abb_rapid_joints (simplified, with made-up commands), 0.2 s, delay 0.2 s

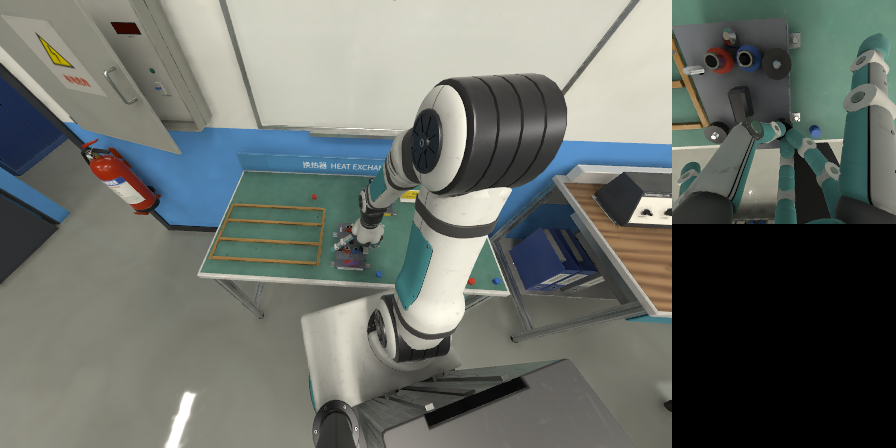R joints 9 10 143 0 28 159, 376 -47 109, 0 0 -100, -97 -23 0, 5, tips 0 -11 146, 108 -35 133, 8 5 146, -3 11 146, -113 -36 129. Torso joints 692. Base. Camera 8 167 829, 56 -16 -82, -27 -96 0
MoveAbsJ [8.5,9.9,142.5,-0.1,27.5,158.5], v10, fine, tool0;
g_MoveTo 5.0;
Set_thumb [0.0,-10.7,145.6];
Set_index [108.5,-35.2,133.2];
Set_middle [8.5,5.3,145.6];
Set_ring [-2.6,10.6,145.6];
Set_little [-112.7,-36.4,129.1];
Set_torso [692.5];
Set_base [0.0,0.0,0.0];

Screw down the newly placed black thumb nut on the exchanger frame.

MoveAbsJ [8.4,11.4,142.9,-0.2,25.6,165.3], v30, fine, tool0;
g_MoveTo 15.9;
Set_thumb [0.0,-15.1,148.1];
Set_index [112.5,-36.9,129.0];
Set_middle [3.0,16.5,147.6];
Set_ring [-10.4,11.6,148.6];
Set_little [-112.6,-36.4,129.5];
Set_torso [691.4];
Set_base [0.1,0.1,0.0];
